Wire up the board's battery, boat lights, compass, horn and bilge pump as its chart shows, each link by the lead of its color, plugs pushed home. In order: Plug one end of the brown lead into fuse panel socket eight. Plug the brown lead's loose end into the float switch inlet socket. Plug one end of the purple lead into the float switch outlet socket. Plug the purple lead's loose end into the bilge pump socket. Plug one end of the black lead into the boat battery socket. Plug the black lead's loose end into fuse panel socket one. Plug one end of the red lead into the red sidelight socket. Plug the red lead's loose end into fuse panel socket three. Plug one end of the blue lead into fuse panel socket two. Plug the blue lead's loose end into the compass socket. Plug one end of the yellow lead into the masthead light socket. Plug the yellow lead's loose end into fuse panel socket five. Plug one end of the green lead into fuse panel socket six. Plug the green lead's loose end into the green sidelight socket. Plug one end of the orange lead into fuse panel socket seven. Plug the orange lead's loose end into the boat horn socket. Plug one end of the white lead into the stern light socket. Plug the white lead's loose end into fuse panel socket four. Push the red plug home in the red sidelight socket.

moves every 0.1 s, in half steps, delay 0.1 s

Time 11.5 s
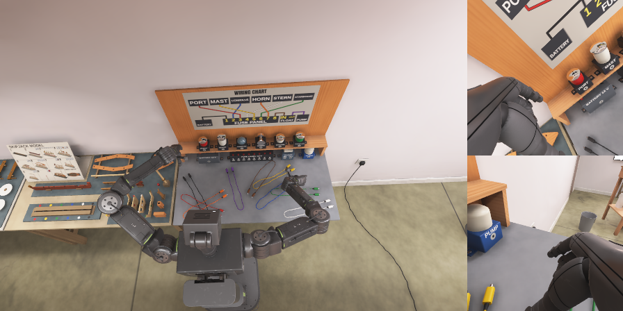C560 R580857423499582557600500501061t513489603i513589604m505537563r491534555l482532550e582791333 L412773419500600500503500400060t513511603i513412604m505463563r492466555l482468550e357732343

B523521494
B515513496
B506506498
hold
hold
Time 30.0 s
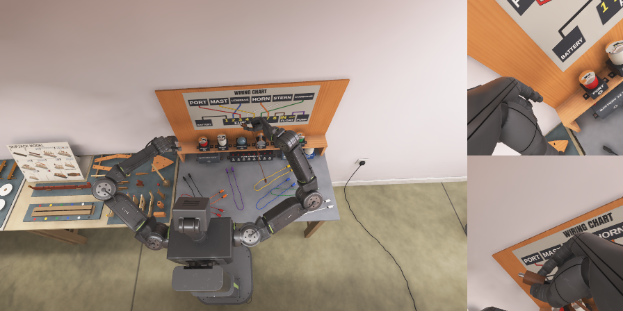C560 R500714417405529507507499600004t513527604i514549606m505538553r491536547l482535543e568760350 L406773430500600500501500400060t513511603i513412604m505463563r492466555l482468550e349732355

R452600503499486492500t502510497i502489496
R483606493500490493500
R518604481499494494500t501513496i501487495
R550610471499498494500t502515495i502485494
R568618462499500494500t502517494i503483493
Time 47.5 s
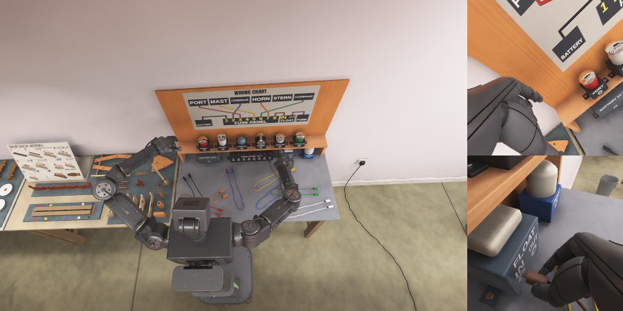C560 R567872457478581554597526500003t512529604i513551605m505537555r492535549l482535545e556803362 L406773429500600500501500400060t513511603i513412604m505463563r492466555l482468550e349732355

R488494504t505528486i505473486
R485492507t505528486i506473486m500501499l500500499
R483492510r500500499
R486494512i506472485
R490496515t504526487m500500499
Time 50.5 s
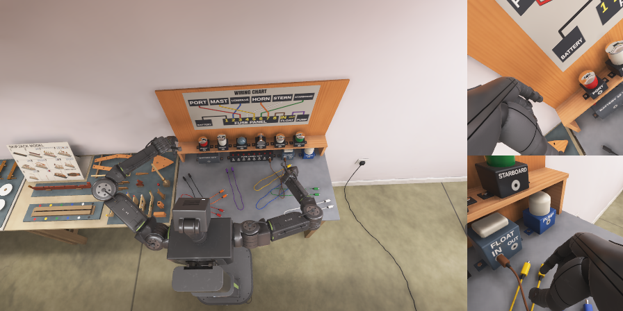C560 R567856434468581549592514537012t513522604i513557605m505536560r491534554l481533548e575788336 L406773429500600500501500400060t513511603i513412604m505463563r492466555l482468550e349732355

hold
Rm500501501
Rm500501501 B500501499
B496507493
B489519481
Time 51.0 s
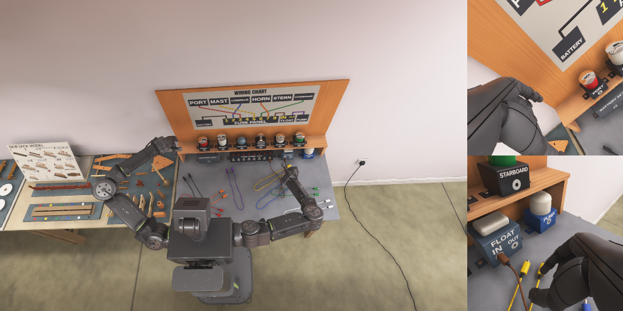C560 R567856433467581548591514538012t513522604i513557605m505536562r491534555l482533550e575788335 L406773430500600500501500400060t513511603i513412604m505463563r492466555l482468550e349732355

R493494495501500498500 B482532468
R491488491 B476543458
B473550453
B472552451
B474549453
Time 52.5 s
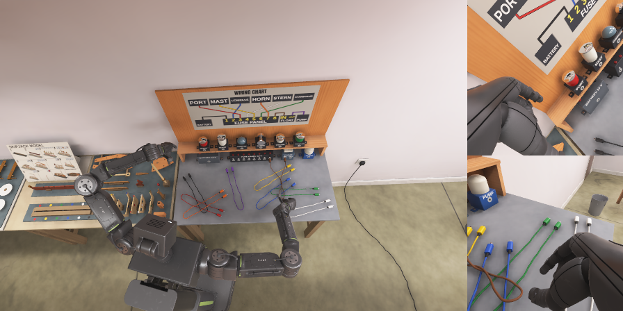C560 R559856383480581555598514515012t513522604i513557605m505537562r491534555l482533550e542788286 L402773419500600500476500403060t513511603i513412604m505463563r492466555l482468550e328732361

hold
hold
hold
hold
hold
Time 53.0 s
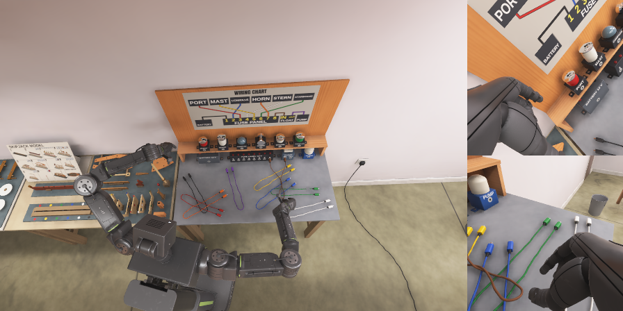C560 R559856383480581555598514515012t513522604i513557605m505537562r491534555l482533550e542788286 L402773419500600500476500403060t513511603i513412604m505463563r492466555l482468550e328732361

R480496515t500498500i500502500
R461496534501498498500
R437494558
R418494574501498496500
R402492587501498496500
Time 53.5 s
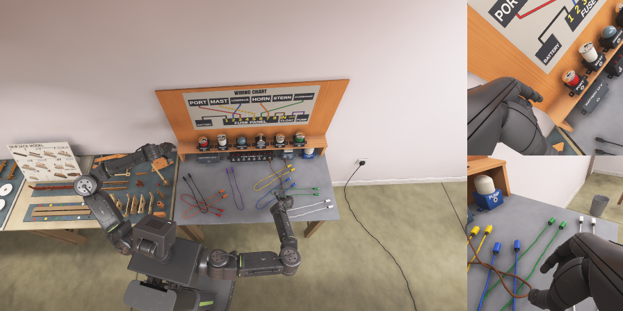C560 R554856387480581555598513515015t512521604i513558605m505537562r491534555l482533550e542790289 L402773419500600500476500403060t513511603i513412604m505463563r492466555l482468550e328732361

R389490595501496496500
R382492598501496496500e465536605
R378492597502496494500e457534609
R374494595502496494500e450532609
R371496593502496494500e440530612
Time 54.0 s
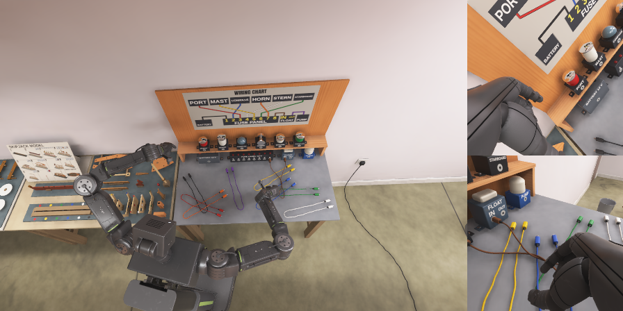C560 R534855406481582555598511517015t512520604i513559605m505537562r491534555l482533550e537797307 L402773419500600500476500403060t513511603i513412604m505463563r492466555l482468550e328732361

R369498589502496494500
R365500583502496494500
R363504577503496495500
R358506569503496495500e411524594
R355510559503496495500
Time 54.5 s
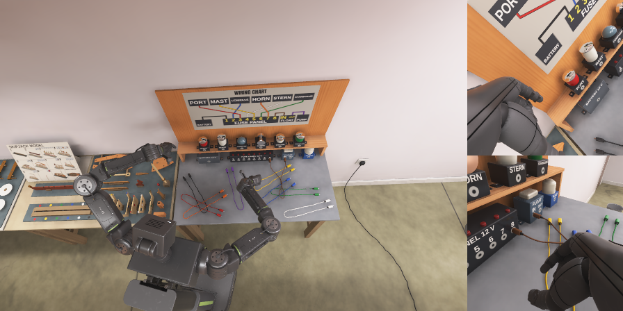C560 R509855424483582555598507520015t512520604i513559605m505537562r491534555l482533550e524803328 L402773419500600500476500403060t513511603i513412604m505463563r492466555l482468550e328732361

R353512553502496494500
R351516544502496494500
R353518538502496494500e387520567
R362520530502496494500e391516558
R378522524502496494500e397514545
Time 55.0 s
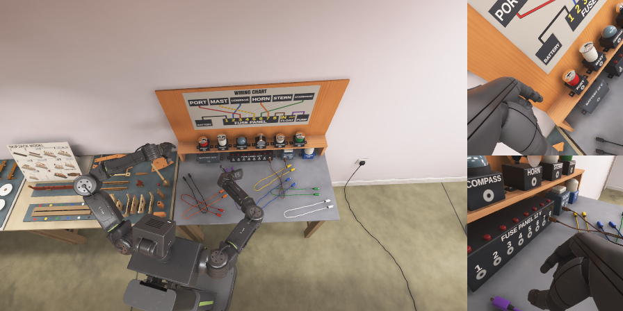C560 R480858435485582555597503523015t512520604i513559605m505537562r491534555l482533550e505808343 L401773419500600500476500403060t513511603i513412604m505463563r492466555l482468550e328732361

R408526516e416516529
R438530508e437516517
R466524503501498498500
hold
hold
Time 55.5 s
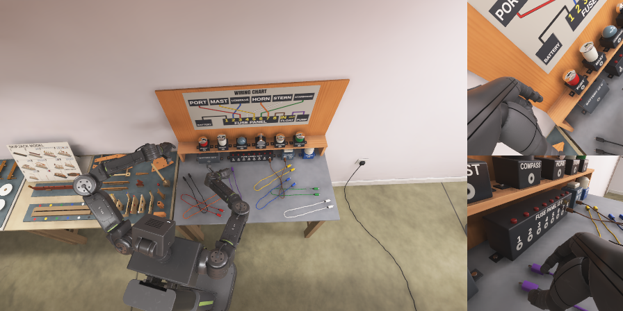C560 R462863439486582555597500524015t512520604i513559605m505537562r491534555l482533550e489811350 L401773419500600500476500403060t513511603i513412604m505463563r492466555l482468550e328732361

hold
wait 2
R502498497
R504502501
R509510504
R514522512
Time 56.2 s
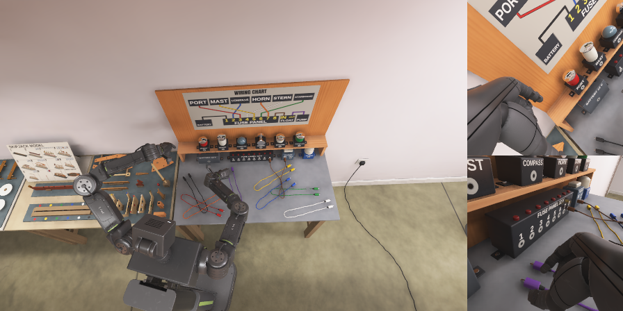C560 R462864439486582555597500525015t512520604i513559605m505537562r491534555l482533550e489811350 L401773419500600500476500403060t513511603i513412604m505463563r492466555l482468550e328732361

R521534519
R522544521
R517552517
R513550509
R507542505
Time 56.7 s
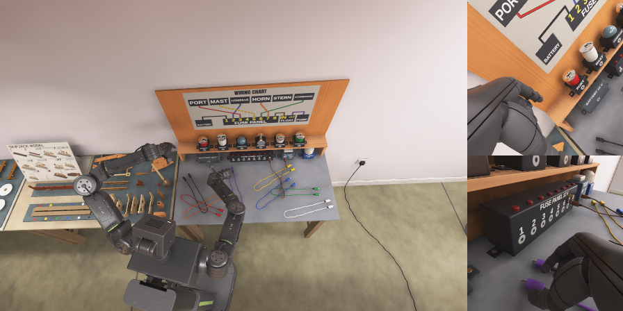C560 R465872443486582555597500525015t512520604i513559605m505537562r491534555l482533550e484813350 L401773419500600500476500403060t513511603i513412604m505463563r492466555l482468550e328732361

R504528501
R501514498
hold
hold
hold
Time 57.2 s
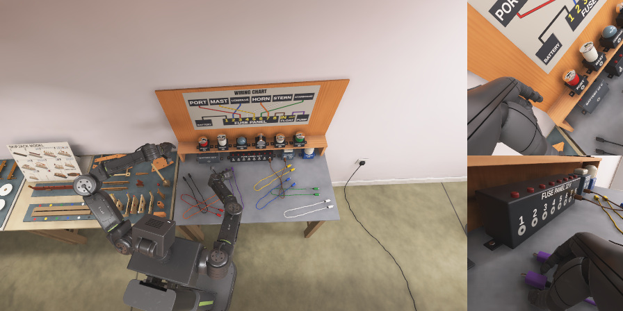C560 R466877444486582555597500525015t512520604i513559605m505537562r491534555l482533550e480815350 L401773419500600500476500403060t513511603i513412604m505463563r492466555l482468550e328732361

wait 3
R502498497
hold
hold
R502498497t500505500i500495500
hold
Rt500505500i500495500
Rt500504500i500495500
Rt500504500i500495500
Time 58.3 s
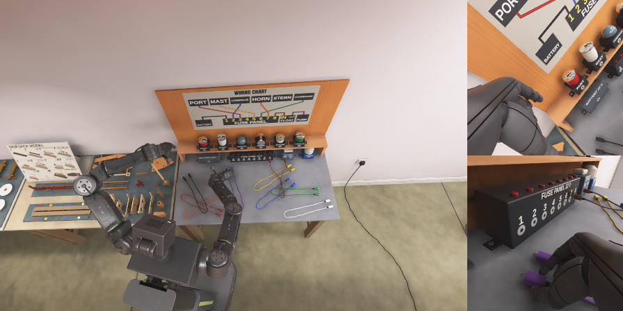C560 R466877444486582555597500525007t513525604i513554605m505537562r491534555l482533550e480815350 L401773419500600500476500403060t513511603i513412604m505463563r492466555l482468550e328732361

Rt500504500i500495500
Rt500500499i500498500
Rt500504498i501494498m500500499
Rt501509497i502490496m500500497r500500498l500500498
Rt501512497i502489496
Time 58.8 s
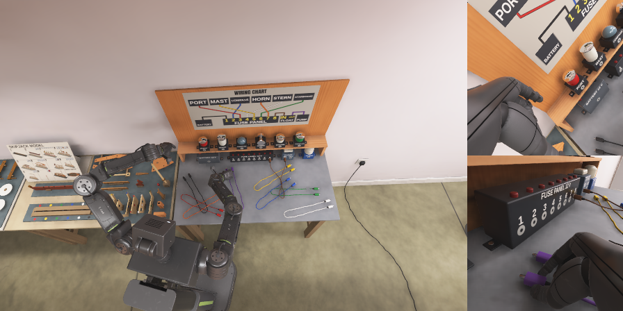C560 R466877444486582555597500525004t513527604i513550605m505537562r491534555l482533550e481815350 L401773419500600500476500403060t513511603i513412604m505463563r492466555l482468550e328732361

Rm500500497r500500498
Rm500500497r500500498l501500498
Rr500500498
Rm500500497r500500498l501501498
hold
Rm500500498r500500498l500500498
Rm500500498r500500498l500500498
R502484494502498501500t502517493i502484493m500500498r500500498
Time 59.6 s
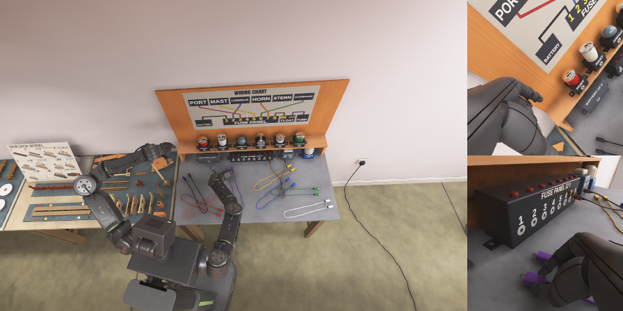C560 R466877444486582555597500525003t513528604i513549605m505537555r492534550l482534545e480815350 L401773419500600500476500403060t513511603i513412604m505463563r492466555l482468550e328732361

R504460488502496501500t503521492i504481491r500501498
R507428483505486503500t503522492i504479491m500501498l500501499e578472494
R509398477507472505500e609458484
R510372473511458508500t503521491r500501499e630446472
R510354468515446510500e639436459
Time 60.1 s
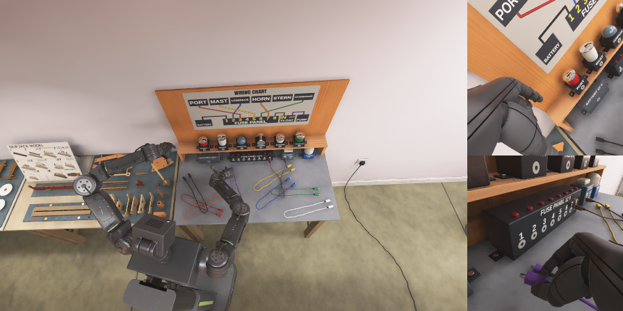C560 R467866442480580556594500533002t513529604i513550605m506538553r492535548l482535543e490812348 L401773419500600500476500403060t513511603i513412604m505463563r492466555l482468550e328732361

R510340465517438510500e633430450
R510334465519436511500e622424444
R508332464518444513500e606422443
R508332461520456514500e587430446
R506334457520472517500e572434450
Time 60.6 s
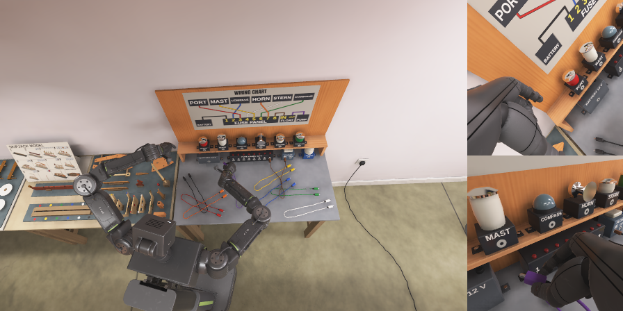C560 R468835435454572552575500566002t513529604i513550606m506538552r492536547l482535543e516799339 L401773419500600500476500403060t513511603i513412604m505463563r492466555l482468550e328732361

R506334453521484519500
R506336453519492521500
R506336453519496521500
R506336453519498521500e531450466
R505336452519498521500e527448468
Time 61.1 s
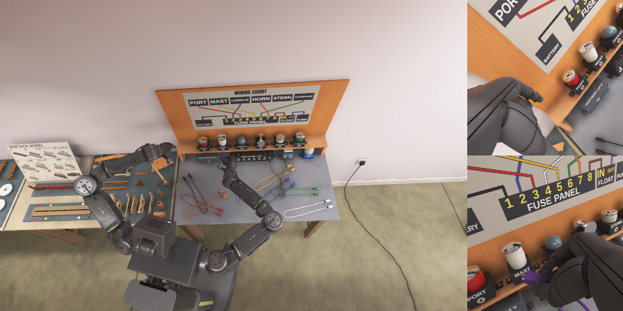C560 R469803427441558557569500572002t513529604i513550606m506538552r492536547l482535543e527788330 L401773419500600500476500403060t513511603i513412604m505463563r492466555l482468550e328732361

R506336453519500521500e522446472
R505336455519500521500e520448475
R504336459519498521500e515452479
R504336463519498521500e506450487
R503334468519498521500e503452492
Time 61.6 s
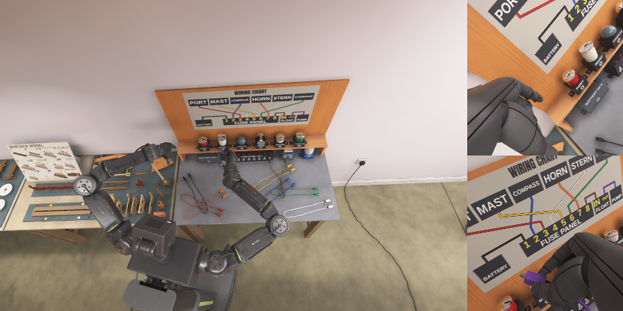C560 R470771419434541563569500572002t513529604i513550606m506538552r492536547l482535543e532778324 L401773419500600500476500403060t513511603i513412604m505463563r492466555l482468550e328732361

R502334472519500521500t502519492i504478489e498452499
R501342474519500521500e492452504
R500356476519500518500
R501378478516500516500
R502404484514500512500t503521492i503479491
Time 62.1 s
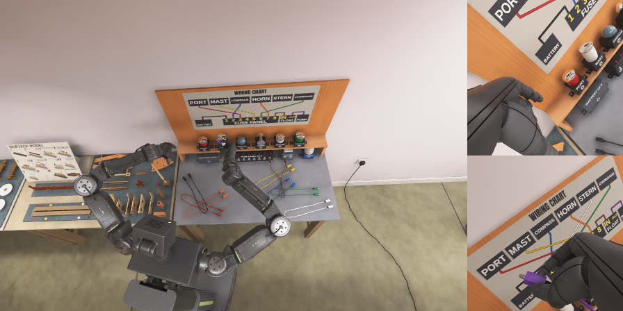C560 R470740415430524567569500572003t513528604i514549605m506538552r492536547l482535543e532768323 L401773419500600500476500403060t513511603i513412604m505463563r492466555l482468550e328732361

R501434488509500509500
R500462493
R499482494
hold
R500496497502500501500
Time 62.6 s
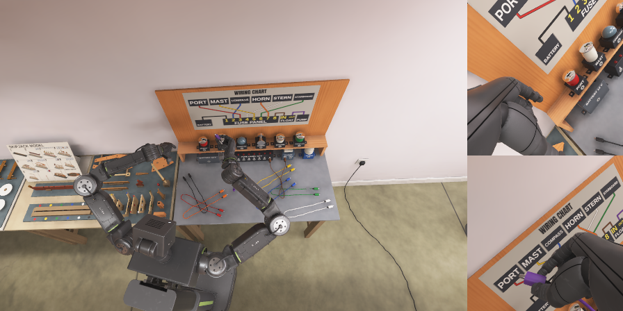C560 R470729413429518568569500572003t513529604i514549606m506538552r492536547l482535543e531764324 L402773419500600500476500403060t513511603i513412604m505463563r492466555l482468550e328732361

R500498497
hold
hold
hold
hold
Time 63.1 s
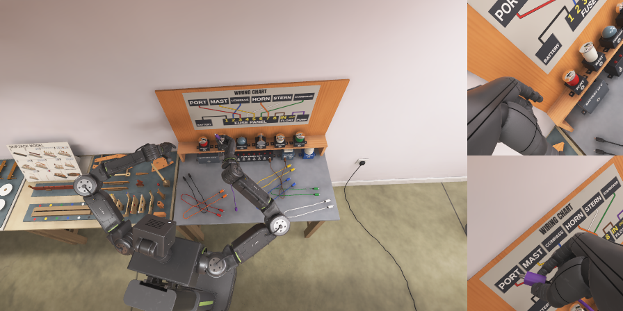C560 R470729413429517568569500572003t513529604i514549606m506538552r492536547l482535543e531765324 L402773419500600500476500403060t513511603i513412604m505463563r492466555l482468550e328732361

hold
hold
hold
hold
Rt504521492i503479490
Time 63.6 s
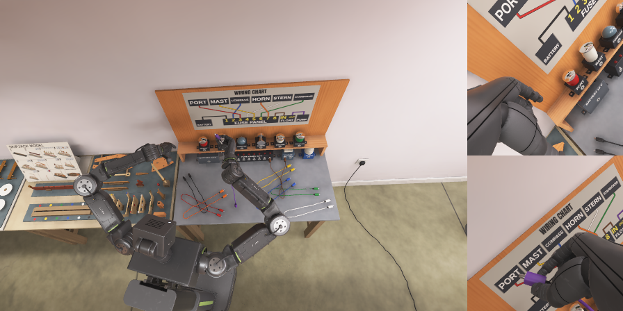C560 R470729413429517568569500572003t513529604i514549606m506538552r492536547l482535543e531765324 L401773419500600500476500403060t513511603i513412604m505463563r492466555l482468550e328732361

hold
hold
hold
hold
hold
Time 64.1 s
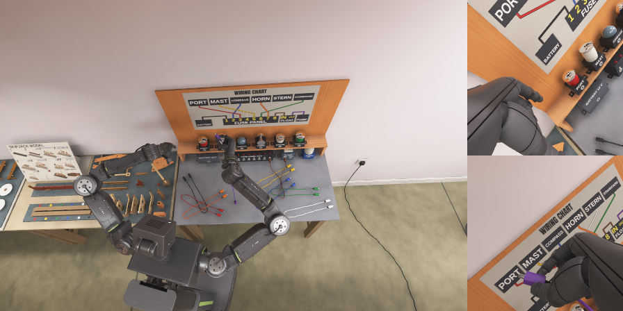C560 R470729413429517568569500572003t513528604i515549606m506538552r492536547l482535543e531765324 L402773419500600500476500403060t513511603i513412604m505463563r492466555l482468550e328732361

hold
hold
hold
Rt505521491
hold
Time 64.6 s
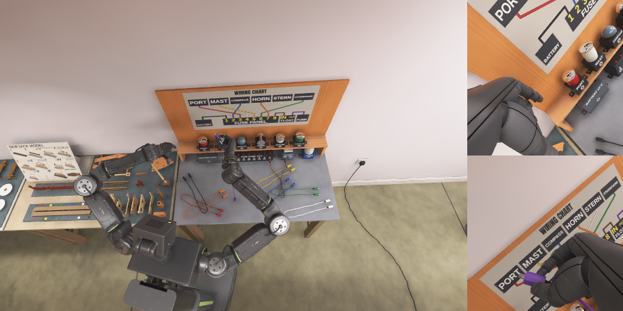C560 R470729413429517568569500572003t513528604i515549606m506538552r492536547l482535543e531765324 L402773419500600500476500403060t513511603i513412604m505463563r492466555l482468550e328732361

hold
hold
hold
hold
hold
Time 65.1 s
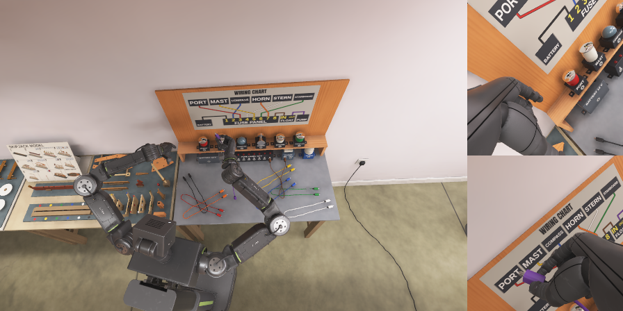C560 R470729413429517568569500572003t516529604i515549606m506538552r492536547l482535543e531765324 L402773419500600500476500403060t513511603i513412604m505463563r492466555l482468550e328732361

hold
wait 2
Rt501521492
hold
B501497501
B504490505
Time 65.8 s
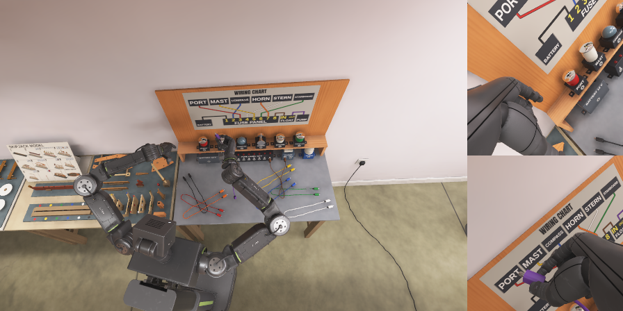C560 R470729413429517568569500572003t515528604i515549606m506538552r492536547l482535543e531765324 L401773419500600500476500403060t513511603i513412604m505463563r492466555l482468550e328732361

B507479511
B511468516
B515458521
B519450525
B522444528
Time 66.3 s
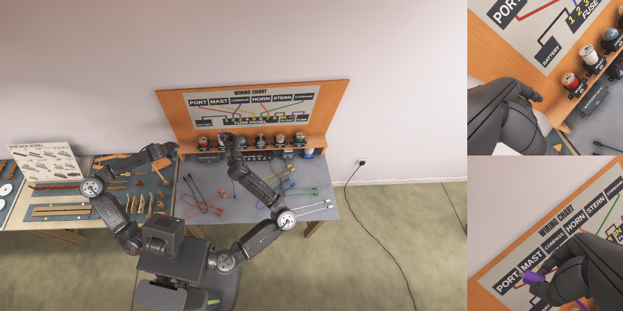C560 R477729417426517565566500575003t515528604i515549606m506538552r492536547l482535543e542765331 L408773420500600500481500402060t513511603i513412604m505463563r492466555l482468550e338732359

B523440530
B524437532
B524437532
B523439531
B521444528
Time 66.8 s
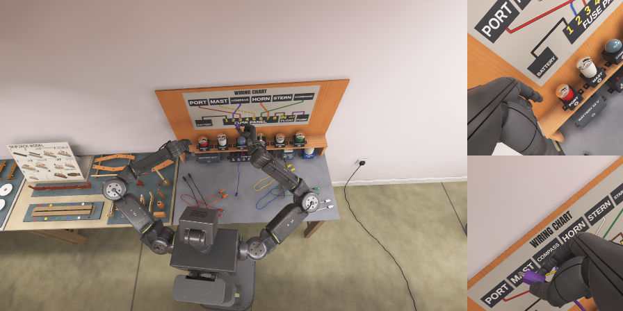C560 R495729429419517556557500582003t515528604i515549606m506538552r492536547l482535543e569765350 L426773424500600500492500400060t513511603i513412604m505463563r492466555l482468550e363732355

B519450525
B516457521
B512466517
B508477511
B504489506
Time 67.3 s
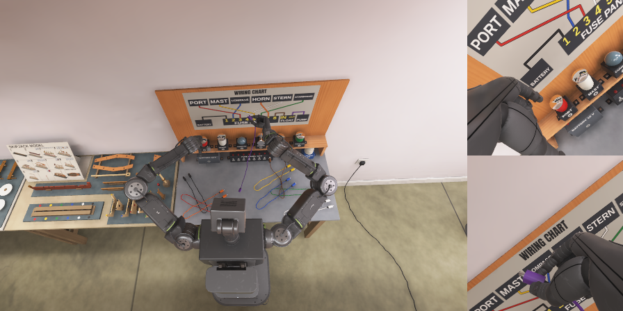C560 R509729440414517549550500587003t515528604i515549606m506538552r492536547l482535543e589765367 L441773429500600500500500400060t513511603i513412604m505463563r492466555l482468550e383732354

hold
hold
hold
hold
hold
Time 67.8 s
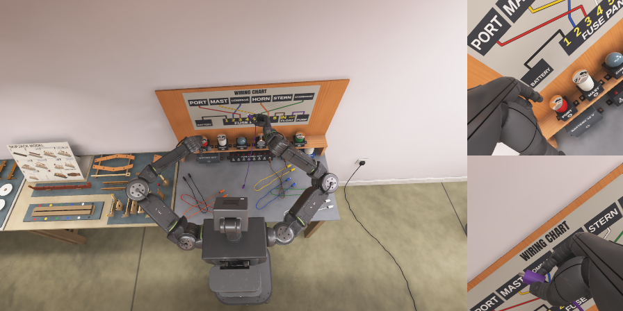C560 R509729440414517548549500587003t515528604i515549606m506538552r492536547l482535543e591765369 L441773429500600500501500400060t513511603i513412604m505463563r492466555l482468550e385732354

hold
hold
hold
hold
hold
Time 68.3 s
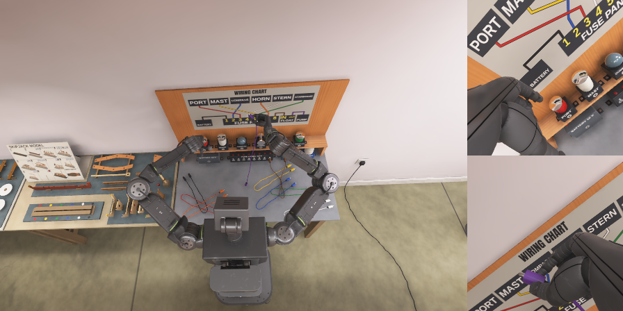C560 R510729440414517548549500587003t515528604i515549606m506538552r492536547l482535543e591765369 L442773429500600500501500400060t513511603i513412604m505463563r492466555l482468550e385732354

hold
hold
hold
hold
hold
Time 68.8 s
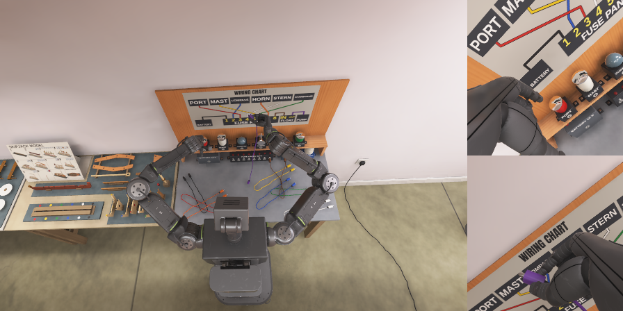C560 R510729440414517548549500587003t515528604i515549606m506538552r492536547l482535543e591765369 L442773429500600500501500400060t513511603i513412604m505463563r492466555l482468550e385732354

hold
hold
hold
hold
hold
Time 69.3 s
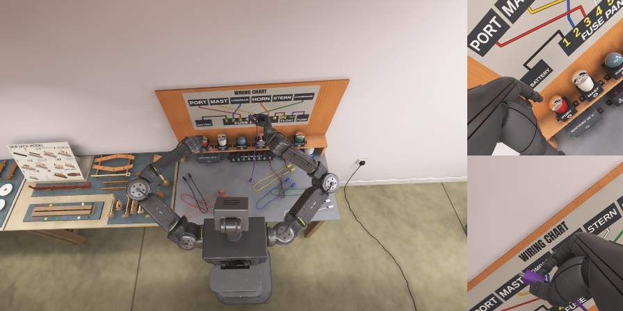C560 R510729440414517548549500587003t515528604i515549606m506538552r492536547l482535543e591765369 L442773429500600500501500400060t513511603i513412604m505463563r492466555l482468550e385732354

hold
hold
hold
hold
hold
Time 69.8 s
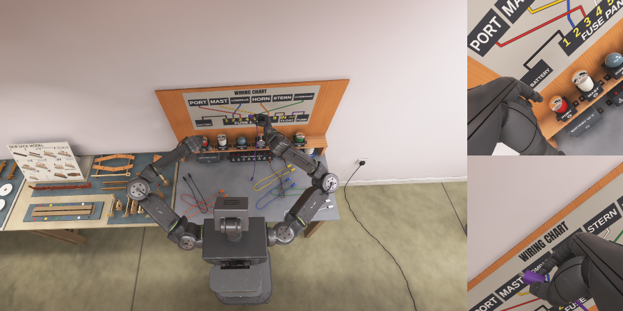C560 R510729440414517548549500587003t515528604i515549606m506538552r492536547l482535543e591765369 L442773429500600500501500400060t513511603i513412604m505463563r492466555l482468550e385732354

hold
hold
hold
hold
hold
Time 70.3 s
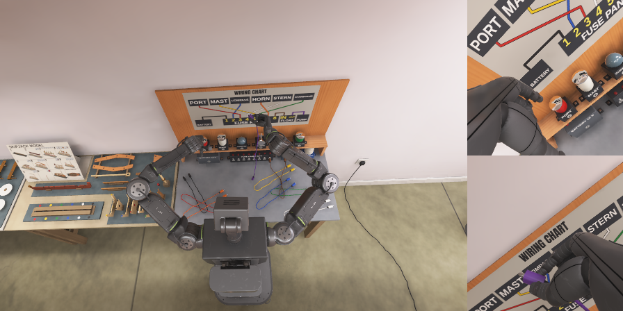C560 R510729440414517548549500587003t515528604i515549606m506538552r492536547l482535543e591765369 L442773429500600500501500400060t513511603i513412604m505463563r492466555l482468550e385732354

hold
hold
hold
hold
hold
